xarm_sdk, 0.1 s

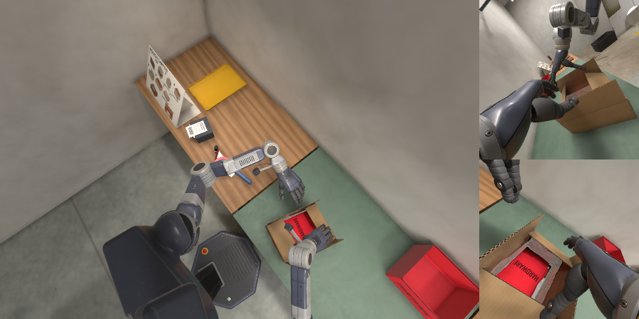R 494 -42 213, 0 0 -100, 100 -2 0, 96, tips 15 -31 112, 21 124 112, 4 125 113, -13 125 110, -29 121 89. L 516 154 265, 2 -38 -93, -6 92 -38, 40, tips 55 -47 118, 23 -106 122, 3 -98 130, -13 -84 124, -30 -79 109. Base. Camera 262 87 1266, 14 31 -94, 86 -51 -4
right.set_servo_cartesian([494.5, -42.3, 212.6, 179.8, -0.1, 88.8])
right.set_gripper_position(850)
right.move_thumb(15.0, -30.7, 112.4)
right.move_index(21.1, 123.9, 112.1)
right.move_middle(3.7, 124.6, 113.0)
right.move_ring(-12.8, 124.8, 109.6)
right.move_little(-29.4, 120.8, 88.5)
left.set_servo_cartesian([515.5, 154.4, 264.7, -157.7, -0.2, -176.1])
left.set_gripper_position(357)
left.move_thumb(55.0, -46.8, 117.6)
left.move_index(23.0, -105.9, 122.3)
left.move_middle(3.3, -98.2, 129.8)
left.move_ring(-13.4, -84.5, 123.8)
left.move_little(-29.6, -78.7, 109.0)
base.move(0.0, 0.0, 0.0)

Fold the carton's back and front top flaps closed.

right.set_gripper_position(845)
right.move_thumb(15.1, -30.9, 112.3)
right.move_index(21.0, 124.1, 112.0)
right.move_middle(3.7, 124.8, 112.9)
right.move_ring(-12.7, 125.2, 109.2)
right.move_little(-29.4, 120.9, 88.5)
left.set_servo_cartesian([515.3, 154.3, 264.8, -157.7, -0.3, -176.1])
left.set_gripper_position(254)
left.move_thumb(58.5, -101.4, 75.6)
left.move_index(26.0, -138.0, 102.5)
left.move_middle(4.4, -147.0, 108.3)
left.move_ring(-17.1, -142.2, 99.9)
left.move_little(-38.8, -116.8, 91.2)
base.move(0.0, -0.1, 0.0)
